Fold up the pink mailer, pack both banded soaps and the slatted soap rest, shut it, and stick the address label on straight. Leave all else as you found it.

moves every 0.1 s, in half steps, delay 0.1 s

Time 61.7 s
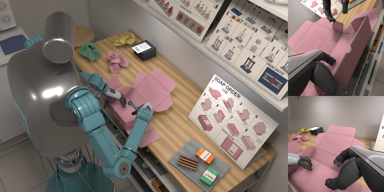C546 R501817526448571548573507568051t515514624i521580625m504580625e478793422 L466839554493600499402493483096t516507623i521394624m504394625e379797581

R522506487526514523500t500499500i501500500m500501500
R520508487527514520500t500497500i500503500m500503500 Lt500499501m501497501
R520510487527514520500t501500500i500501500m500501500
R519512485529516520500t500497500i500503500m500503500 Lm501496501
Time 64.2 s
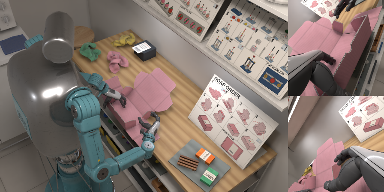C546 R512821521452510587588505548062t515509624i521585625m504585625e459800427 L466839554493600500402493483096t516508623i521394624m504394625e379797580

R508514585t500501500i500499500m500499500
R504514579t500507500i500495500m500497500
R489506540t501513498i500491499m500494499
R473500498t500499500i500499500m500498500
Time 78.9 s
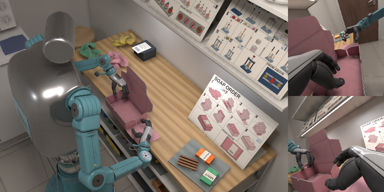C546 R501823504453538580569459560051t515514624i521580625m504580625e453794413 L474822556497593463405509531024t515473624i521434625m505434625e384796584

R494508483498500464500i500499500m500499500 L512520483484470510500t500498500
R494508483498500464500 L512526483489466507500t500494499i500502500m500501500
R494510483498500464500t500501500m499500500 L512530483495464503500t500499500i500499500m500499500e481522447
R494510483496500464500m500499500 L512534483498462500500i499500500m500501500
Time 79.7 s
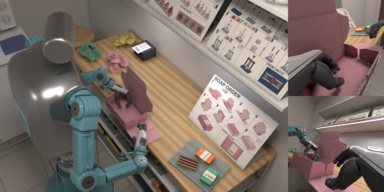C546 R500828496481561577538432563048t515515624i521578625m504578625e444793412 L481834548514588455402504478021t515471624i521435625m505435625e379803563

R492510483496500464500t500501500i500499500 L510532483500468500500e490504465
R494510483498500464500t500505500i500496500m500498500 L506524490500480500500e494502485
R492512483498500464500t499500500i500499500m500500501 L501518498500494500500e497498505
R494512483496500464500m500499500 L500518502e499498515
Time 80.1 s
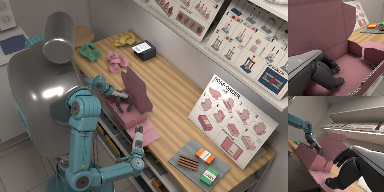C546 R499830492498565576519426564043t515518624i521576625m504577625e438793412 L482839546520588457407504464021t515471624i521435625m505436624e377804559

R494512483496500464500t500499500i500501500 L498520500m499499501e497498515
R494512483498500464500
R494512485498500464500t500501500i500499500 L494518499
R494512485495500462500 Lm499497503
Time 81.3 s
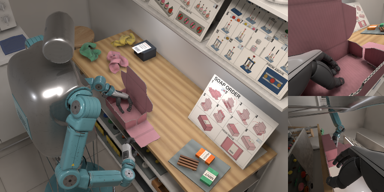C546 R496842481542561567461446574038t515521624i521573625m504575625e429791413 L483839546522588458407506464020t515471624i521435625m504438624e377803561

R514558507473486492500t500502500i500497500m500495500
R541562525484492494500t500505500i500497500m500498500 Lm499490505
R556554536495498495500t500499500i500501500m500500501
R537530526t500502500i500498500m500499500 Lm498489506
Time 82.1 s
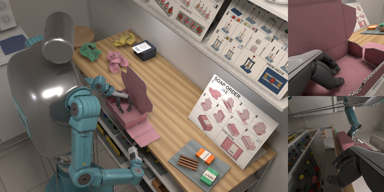C546 R504855486542566562453457577031t515524624i521570625m504570625e442797419 L483839546522588458407506464020t515471624i521435625m504438625e377803561

R502488500499498502500t500498500i500502500m500502500 Lm499486505
R509452496497490505500 Lm499485505
R516418496497484507500t500496500i500504500m500505500
R514402507496478511500e545474448 Lm498485505
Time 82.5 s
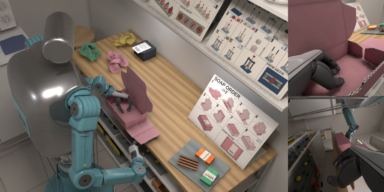C546 R505846485536568563449457575035t515522624i521572625m504572625e444794413 L483839546522588458407506464020t515471624i521435625m504437625e377803561

R509402522495474514500t500496500i500504500m500506500e560476457 Lm498485505
R506410542493474512500t500496500i500504500m499506500e571482477 Lm498485505
R504420561493476512500t500496500i500504500m499506500
R502436578494478510500t500496500i500504500m499506500 Lm498485505
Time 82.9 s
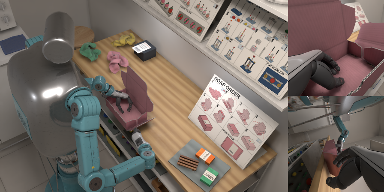C546 R505827494518574565440456567045t515517624i521577625m504579625e458790408 L483839546522588458407506464021t515471624i521435625m504436625e377803561

R500452588494480510500t500496500i500503500m500506500
R502462594494482510500t500496500i500504500m500506500 Lm498484505
R504470596496486507500t500496500m500505500
R509486599496494507500t500496500i500504500m500506500
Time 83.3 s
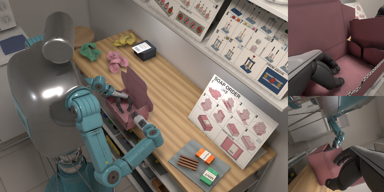C546 R505818513505578563434455560055t515513624i521581625m504585625e474793419 L483839546522588458407506464021t515471624i521435625m504436625e377803561

R506508595495498505500m500504500
R491538582494502499500m500502500
R478558563488506495500m500496500 Lm498484506
R478556536481510490500m500495500
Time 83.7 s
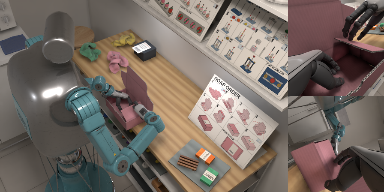C546 R503824530505581558435459563060t515511624i521583625m504587625e478797432 L483839546522588458407506464021t515471624i521435625m504436625e377803561

R487544515476514485500t500503500i500498500m500497500 Lm498483506
R493536504478514485500t500501500i500499500
R496530499480510486500t501508500i500495500m500499500
R500524498483508490500
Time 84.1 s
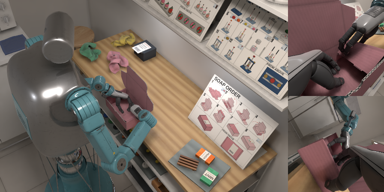C546 R501832531518588544437476574056t515512624i521582625m504584625e476798433 L483839546522588458407506464021t515471624i521435625m504435625e377803561

R501518498486508491500t501507500i500495500m500498500
R501514498487506491500t500505500i500495500m500497500
R501512498488506493500t500505500i500495500m500497500
R501510498488506493500m500497500
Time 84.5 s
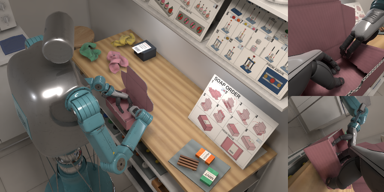C546 R502835530526590534440487579046t515519624i521578625m504581625e475798433 L483839546522588458407506464021t515471624i521435625m504435625e377803561

R501510498488506493500t500504500i500496500m500497500 Lm498483506
R501508498488506493500t500504500i500496500m500497500
R503508497490506492500t501504500i500496500m500497500
R506506499493504496500t501504499i500496500m500497500
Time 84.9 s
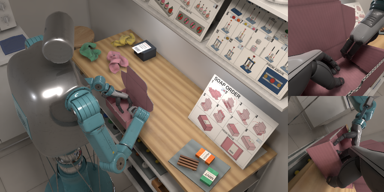C546 R502837529532591526443497582039t515523624i521574625m504578625e474799434 L483839546522588458407506464021t515471624i521435625m504435625e377803561

R506504499t501504499i500496500m500497500 Lm498482505
R506504501t500504500i500496500m500497500
R508504500498500499500t500504500i500495500m500497500
R508504500t500505499i500495499m500497499
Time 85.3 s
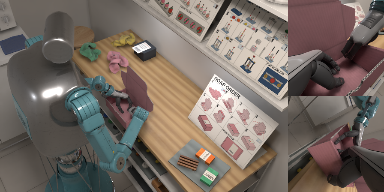C546 R503837528533591524444499583032t516526624i521572625m504574625e474799435 L483839546522588458407506464021t515471624i521435625m504435625e377803561

R508504498t500506499i500493499m500496500
R508502498t500507498i500493498m500496499
R506502499t500507499i500493499
R506502499t500507498i500491498m500497499 Lm499482506
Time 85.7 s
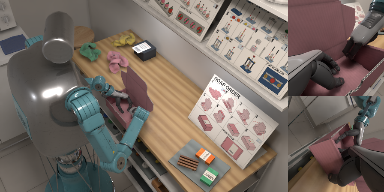C546 R503837528533591523444500583025t516530623i521570625m504570624e475798434 L483839546522588458407506464021t515471624i521435625m504435625e377803561

R505502497t500507498i500490498
R507502496t500508498i499489498m500497500
Rt500509498i499488498
Rt500510497i499487497m500497499 Lm498482505
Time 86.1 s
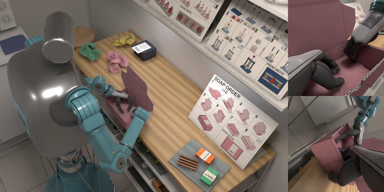C546 R504837527533591523444499583022t516532623i521569625m504568624e475798434 L483839546522588458407506464021t515471624i521435625m505435626e377803561

Rt501512497i500486496m500496499
Rt501513496i500485496m500495499
Rt501514496i500484496 Lm497483505
Rt501515496
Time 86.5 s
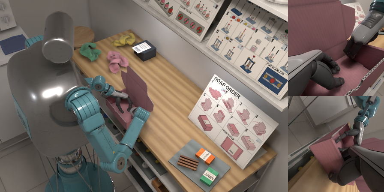C546 R504837528533591523444499583021t516532623i521569625m504567624e475798434 L483839546522588458407506464021t515471624i521435625m504434626e377803561

Rt501516495i499483495m500495498
Rt501517494
hold
Rt501518493i499482494m501495498 Lm498484505
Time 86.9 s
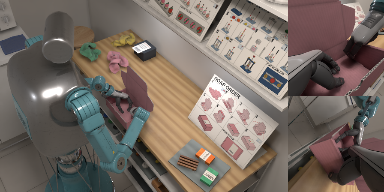C546 R504837527533591523444499583019t516533623i521568625m504567624e475798434 L483839546522588458407506464021t515471624i521435625m504434625e377803561

R504502499t501520493i499480494m501493498
Rt501518494i499483495
Rt501514495i500487496m500497499
Rt501514495
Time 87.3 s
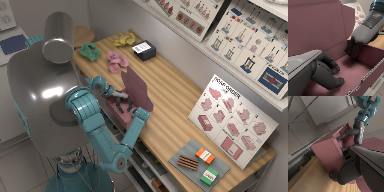C546 R504838527534591523444500583010t516536622i521561624m505562623e475798434 L483839546522588458407506464021t515471624i521435625m504435625e377803561

Rt502516494i500488496m500498500
Rt502519492i499486495m500497499
Rt502520491
Rt502522491i499484494m500495499 Lm498484505
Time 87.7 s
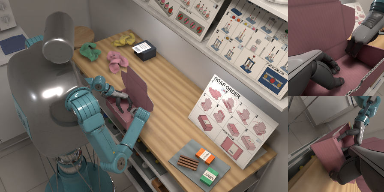C546 R505838527534591523444500583007t516538622i521559624m505560622e475798434 L483839546522588458407506464021t515471624i521435625m504435625e377803561

hold
hold
Rt502522491i499487495m500496499
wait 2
R499506504508500490500
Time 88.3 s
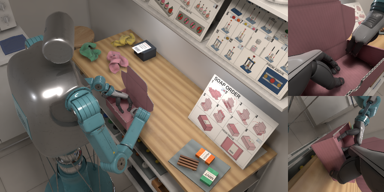C546 R505838526534591523444500583004t516539622i521557624m504558623e475798433 L483839546522588458407506464021t515471624i521435625m504435625e377803561

R499510502515498478500t502517493i500489496m500498499
R496512501518498473500t501514495i500492497m500499499 Lm498485505
R496514501518498473500t501512496i500493498e458504471
R496514501518500473500t501510497i499494499
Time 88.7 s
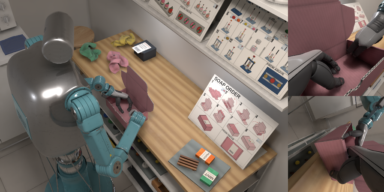C546 R505838527549580534443500582005t515538623i521557624m504559623e468798427 L483839546522588458407506464022t515471624i521435625m504434625e377803561

R498514500518500473500t501509497i499495499m500499500
R498514500518500473500t502509497i500496498
R498516500516500474500t502509497i500497498m500501500
R498518499512498481500i500496498m500501501 Lm498486505
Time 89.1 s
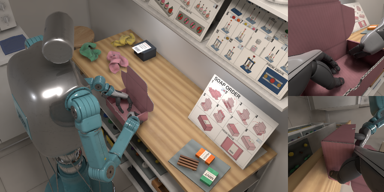C546 R505837527562566542444499583006t518537623i521557624m504559623e462798423 L483839546522588458407506464022t515471624i521435625m504434625e377803561

hold
hold
Rt498509497
R498520499504496491500 Lm499487505
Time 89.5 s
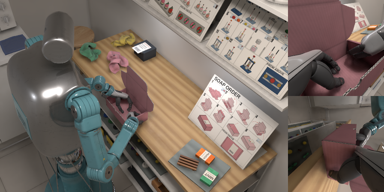C546 R505837527563565542445499583007t518537623i521557624m504560624e461798423 L483839546522588458407506464021t515471624i521435625m504434625e377803561

R498516499501496496500t498508497i500497499
R498514499500496500500t499506498
R500508500499496502500t500502500i500499500
R498498499495496505500t501499500i500501500m500501500 Lm498487505
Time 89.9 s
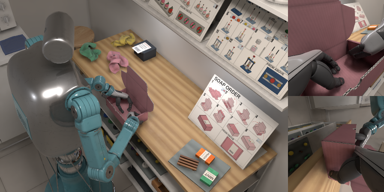C546 R505838527560569541444500583007t517537623i521558624m504560624e463798424 L483839546522588458407506464021t515471624i521435625m504435625e377804561

R490460494491496514500t501498500i500501500m500502500e509498502
R482418486487498522500t502500500i500499500m500501500
R485414481486502528500t501500500i500500499m500501500
R495434481489508533500t500498500i500502500m500503500
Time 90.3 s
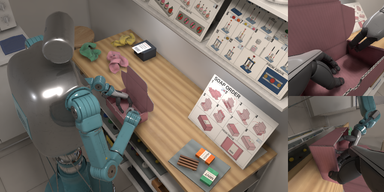C546 R501825524549580534444499583010t518536623i521560624m504561624e467798425 L483839546522588458407506464021t515471624i521435625m504435625e377803561

R508458482492512537500t499492500i500508500m500506500
R512476483496512536500t498494501i500506501m500503501
R516486482498514535500t498492501i500508501m500505501 Lm498487504
R519492483499516537500i500503501
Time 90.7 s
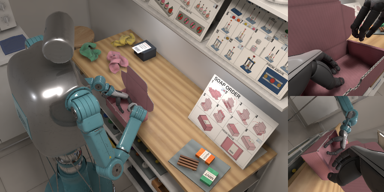C546 R502819519529592528453488588022t517529624i521566625m504566625e472796425 L483839546522588458407506464021t515471624i521435625m504435625e377803561

R521496483499516537500t499495500i500503500m500504500e510500508
R521496483498514535500t499497500i500501500m500502500
R521494483498514535500t499497500i500502500m500502500
R521496483498516535500 Lm498487505
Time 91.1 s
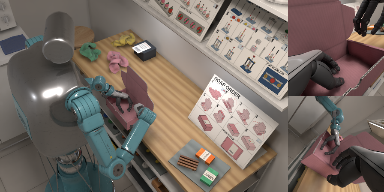C546 R505818515506597525468478592030t515524624i521569625m504570625e475796426 L483839546522588458407506464021t515471624i521435625m504435625e377804561

R521496483498516535500
R519496483498516535500t500499500i500501500m500501500 L498520500499500504500
R519498485500516535500 L505510497500496502500e504500499
R519498483498516535500t500499500i500501500m500501500 L515500486502492500500t500497500i500502500m499495503e508500498
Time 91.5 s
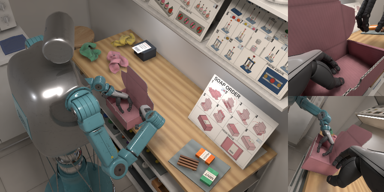C546 R508817512484596525485473595033t515523624i521570625m504571625e477795427 L483839546523588458408506462021t515471624i521435625m504435625e377804561

R521498483498516535500 L535500465503492495500t500495500i500504500m500504501e525502492
R520498481498516535500t500499500i500501500m500501500 L550502451503494493500m501509498e543500492
R518498481500516535500t500499500 L558502476t500495500i500504500m501510498e556494520
R518498481500516535500t500499500i500501500m500501500 L559500517t500496500i500504500m501508499e559488541
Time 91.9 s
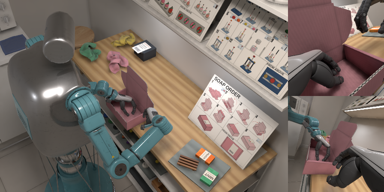C546 R511816508462589527504472596035t515522624i521571625m504572625e478795427 L493838539528588462410511458012t516467624i521439625m504439626e385803561

R516498482498514535500t500499500 L559500540t500496500i500504500
R521498485498516533500t500498500i500501500m500501500 L557500542t499496500i500504500m500505500
R539496507498522527500t500499500i500501500 L559500540t499495500i500504500m500505500
R560492535498530519500t500498500i500502500m500501500 L559500541t500495500i500504500m500505500
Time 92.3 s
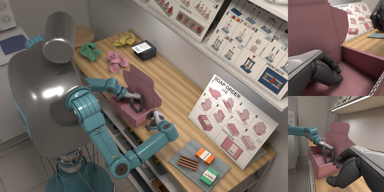C546 R516815506446578533523476594037t515521624i521572625m504573625e481794429 L505838548528588461410510458002t515462625i521444625m504446625e397800568

R571490549497532515500t500499500i500501500 L560500543t500495500i500505500
R574490550497532513500i500501500m500501500 L552500537498500500500i500505500
R573490548497534513500t500499500m500501500 L523500511494500510500t501493498i499504499m500502499
R571490549497534513500i500501500m500501500 L494502485492500518500t502482493i499510495m500506497
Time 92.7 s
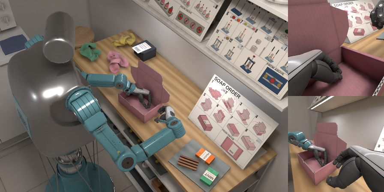C546 R532812517447572544547482587039t515520624i521574625m504574625e488793438 L515838554525588459409507458000t515458625i521448626m504449625e408796571

R571490549497534513500t500499500m500501500 L488508482495500514500t501489496i499505497m500503498
R572490551497534513500t500499500i500501500m500501500 L496516493t500496499i500502499m500501500
R572496553497532513500 L500522500499500502500
R569504558497532515500 L498528500t500497499i500502500
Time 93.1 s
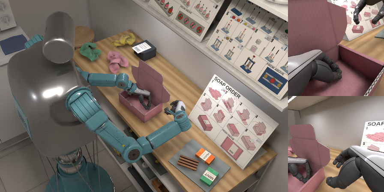C546 R547810528451568555567490573041t515519624i521575625m504575625e494790448 L514839552521588457409501458000t515457625i521447625m504453623e409795570

R568516562500532516500
R559526566500530516500 L494526499t500496498i500502499
R520522575501520512500 Lm499496503
R484512578499512506500
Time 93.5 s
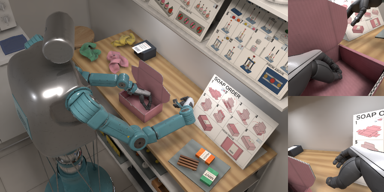C546 R557813542454562564581499559041t515519624i521575625m504575625e499786461 L515839552521588457409501458000t516458624i521447625m505455621e410795570

R478506553
hold
Lt500497499
R500502500
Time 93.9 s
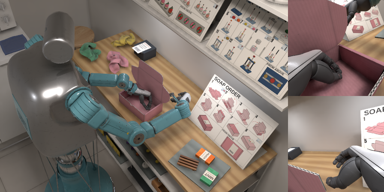C546 R555814549455562565582500557041t515519624i521575625m504575625e497787464 L515839552521588457409501458000t516458624i521447625m504455621e410795570

R499502502502498500500t500497500i500502500m500502500
R486506511505486503500
R473510517505476505500i500503500m500503500
R465506498503482503500t500498500i500503500
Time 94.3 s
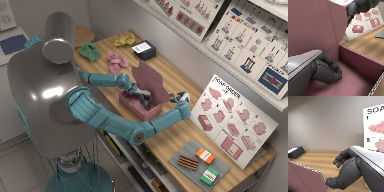C546 R551815551448559562577500564045t515517624i521577625m504577625e498785466 L515839552521588457409501458000t516458624i521447625m504455621e410795570

R461502474i500502500m500502500
R452502470500498500500t501498500
R446502482t501497500
R445500503
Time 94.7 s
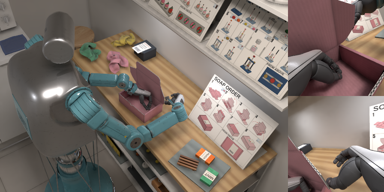C546 R542815546447559560575500566045t514519624i521578625m504579625e491792459 L515840552521588457409501458000t516458624i521447625m504455621e410795570

R447500521t501494501
R453500536t502492501e482510500
R464498548t503492501e492502510
R480498556e507492521
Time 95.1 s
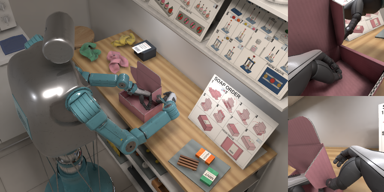C546 R532815552446559560574500567051t513513624i521579625m504579625e487794459 L515840552521588457409501458000t516458624i521447625m504455621e410795570

R498496560e521484528
R513496554t503500500e531476528
R520498542t503502500e533474525
R516500525t503504500e520482516
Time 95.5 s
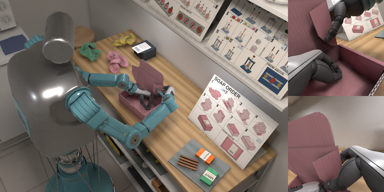C546 R533814563446559560574500567055t515509624i521579625m504579625e493790465 L515840552521588457409501458000t516458624i521447625m504455621e410795570

R507500504t503503500i500502500m500502500
R495498479
R489498453t501504500
R507498433t500504500
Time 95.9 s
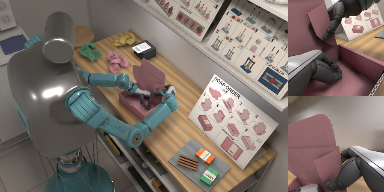C546 R533814559446559560575500567055t518511624i521580625m504581625e492791460 L515840552521588457409501458000t516458624i521447625m504455621e410795570

R528496419t499501500i500498500m500498500
R536494411t498505500i500496500
R533492412t498508500i500494500m500497500
R520494444t498502500i500499500m500499500
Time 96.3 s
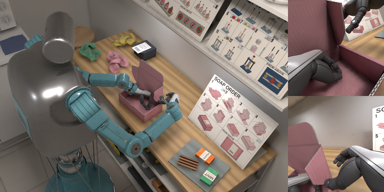C546 R539812541446559560575500566048t516515625i521577625m504579625e493791448 L515840552521588457409501458000t516458624i521447625m504455621e410795570

Rt499500500
hold
Rt500499500
Ri500501500
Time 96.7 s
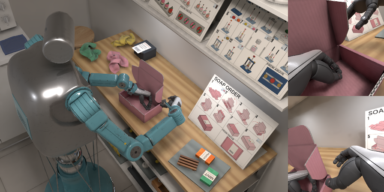C546 R539812538446559560575500567047t515516625i521578625m504578625e493791446 L515840552521588457409501458000t516458624i521447625m504455621e410795570

R502500500t500502500i500499500m500498500 L490522500
R501500496t500505500i500495500m500495500 L472500496500490502500t500498499m499494504
R497502488 L449470494500478502500t500501500i499500500m499492505e444524491
R477502471492498494500t500505500i500495500m500495500 L432442498501480496500t500508500i500495500m499490502e427522511
R456502453484494483500t500504500i500496500m500495500 L427424503503490487500t500504500i500499500m500495501e420512527
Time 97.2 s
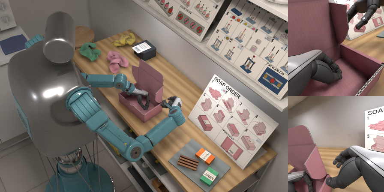C546 R539812536446559560574500567039t515520625i521573625m504574625e492791443 L508835552525588459413501450000t515459624i521447625m503449625e400799570

R444506445479490480500t500504500i500496500m500495500 L420430511503496485500t500508500i500494500m500492500e415508531
R440508448478490478500t500504500i500496500m500495500 L416438520499498488500t500503500i500498500m501497500
R430512465483490479500t500505500i500496500m500495500 L414458537496498493500t500506500i500494500m501494500
R419514488487490480500t500505500i500496500m500495500 L412476554493498496500t500502500i500497500m501498500
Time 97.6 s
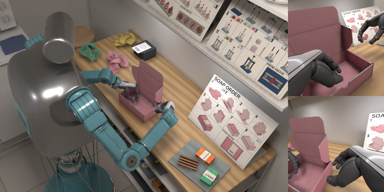C546 R527814525454575547570499571030t515524625i521569625m504568625e486791429 L491821555534586461416509447009t515465624i521442625m504441625e382799577

R415518514494490483500t500505500i500496500m500495500 L415488565489498498500t500504500i500495500m500495500
R420518533498492484500t500505500i500496500m500495500 L421490572488496501500t500502500i500497500m500498500
R428516552499494488500t500505500i500496500m500495500 L438486585486494501500t500505500i500495500m500495500
R438514566498494490500t500505500i500496500m500495500 L459480594484494502500t500502500i500498500m500498500e448442568
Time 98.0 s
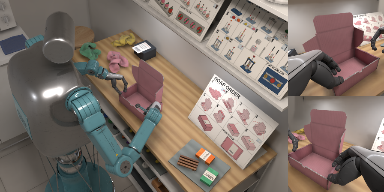C546 R510818529461583541565493575018t515530625i521564625m504562625e479795429 L474818569536582456417506444017t515469624i521437625m504437625e363792588

R448510576498496492500t500505500i500496500m500495500 L483482601484492500500t500505500i500495500m500495500e472444562
R453510579498496492500t500505500i500495500m500495500 L504486604485488495500t500502500i500498500m500498500e491456547
R461518579497496495500t500505500i500495500m500495500 L524492601484486492500t500506500i500494500m500494500e510474535
R471530579495498497500t500505500i500495500m500495500 L541498595483488490500t500502500i500498500m500498500
